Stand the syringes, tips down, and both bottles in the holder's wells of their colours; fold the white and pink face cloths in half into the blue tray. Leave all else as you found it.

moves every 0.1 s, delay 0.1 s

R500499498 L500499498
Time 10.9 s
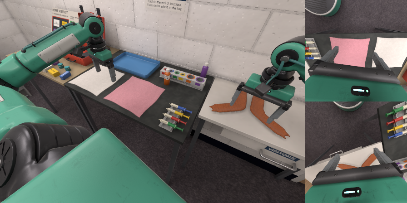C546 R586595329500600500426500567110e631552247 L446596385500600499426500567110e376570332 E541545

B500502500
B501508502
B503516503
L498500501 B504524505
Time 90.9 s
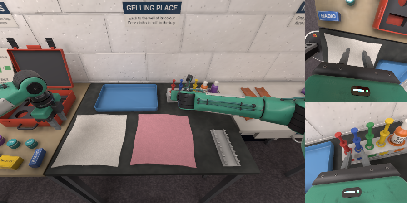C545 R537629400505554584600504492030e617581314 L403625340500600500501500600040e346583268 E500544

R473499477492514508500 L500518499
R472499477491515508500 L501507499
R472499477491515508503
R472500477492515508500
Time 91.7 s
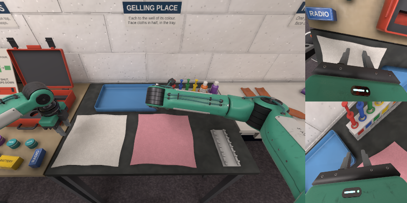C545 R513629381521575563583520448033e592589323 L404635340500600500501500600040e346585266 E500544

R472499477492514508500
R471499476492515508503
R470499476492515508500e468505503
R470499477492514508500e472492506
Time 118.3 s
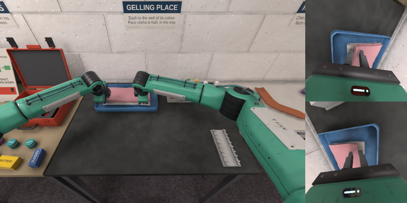C545 R489639395500591542500542409020e572583329 L437640395500590543500457590020e372586304 E500544

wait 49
R502499499 L502499499
hold
R502499499
L501498499
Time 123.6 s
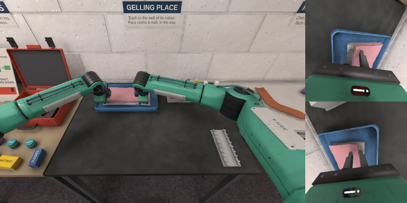C545 R489639395500591542500542409020e573583329 L438640395500590543500457590020e372587305 E500544

hold
hold
R501495497 L501495498
R501490495 L501490496
R501481494 L501481494
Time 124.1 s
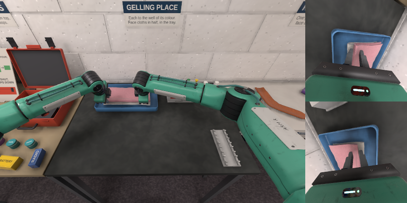C545 R490638395500591542500542409020e573583329 L438639395500591543500457591020e372586304 E500544

R501473492500500500506 L501473492499500500506
R502467490 L500466490
R503465487499500500509 L499464487499500500512
R506469477497500500500 L496469477497500500500
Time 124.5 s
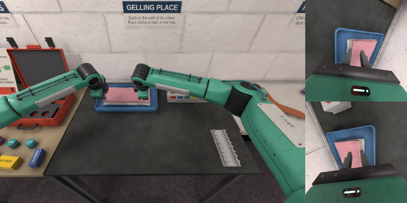C545 R490627391500591542500542409035e575578330 L437627391500591542500458591035e370582304 E500544

R510475466495501500510e517488499 L493475466495500500510
R513480457494500500500 L491480457494500500500
R514483452493500500509 L489483451493500500509e479487479
R514485449493500500500 L488485449493500500500
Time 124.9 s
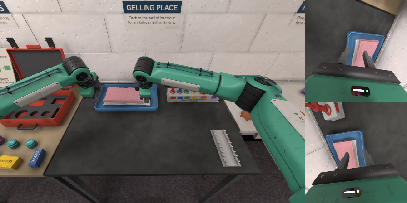C545 R494617376500593536500536407054e582573329 L433617377500593536500464593054e363577298 E500544

R514486449492500500505 L488485449492500500505
R514486451492500500500 L489486451492500499500
R514487455493500500500 L490487455493500500500
R511490466495500500500 L492490466495500500500
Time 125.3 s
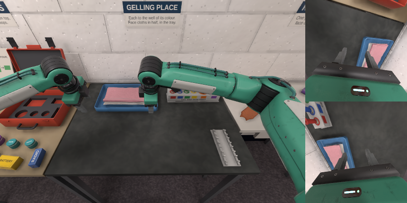C545 R499611356500597526500526403060e590572328 L428611356500597526501474597060e354572288 E500544

R507494477496501499500e505496499 L495493477496500500500
R503497488 L498497488
R501499496499500500500
hold
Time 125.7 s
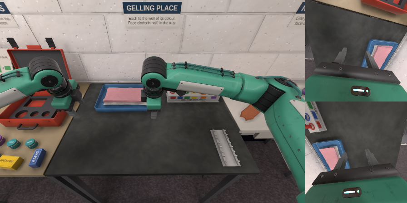C545 R502609348500598522499522402060e593571327 L425609348500598522501478598060e351571282 E500544

hold
hold
hold
hold
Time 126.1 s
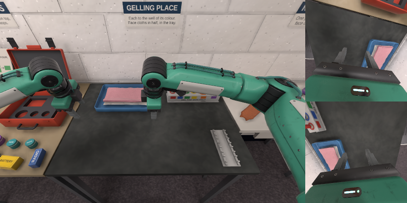C545 R502609348500598522499522402060e593572327 L425609348500598522501478598060e351571282 E500544

hold
hold
hold
hold
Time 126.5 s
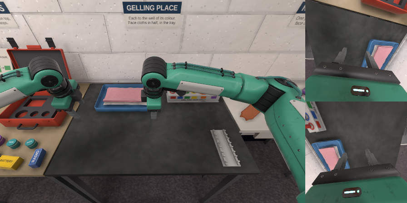C545 R502609348500598522499522402060e593572327 L425609348500598522501478598060e351571282 E500544

done
